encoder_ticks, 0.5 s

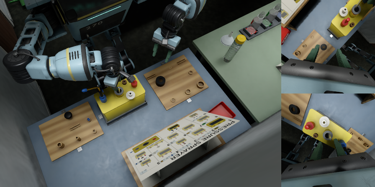R joints 138 30 -99 103 108 -87 28, 474 -104 292, -1 1 -100, 70 -72 -2, 38. L joints 135 49 -91 119 102 -75 12, 458 139 313, 17 -30 -94, -87 -50 0, 56. Torso joints 396. Base. Camera 895 -215 1141, -35 20 -92, 49 87 0
3613,2384,922,3222,3275,1062,2363,38,3579,2600,1010,3407,3205,1198,2179,56,396,0,0,2048

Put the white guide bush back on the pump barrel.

3593,2286,916,3087,3274,1065,2324,41,3590,2599,997,3407,3209,1205,2179,56,396,0,0,2048
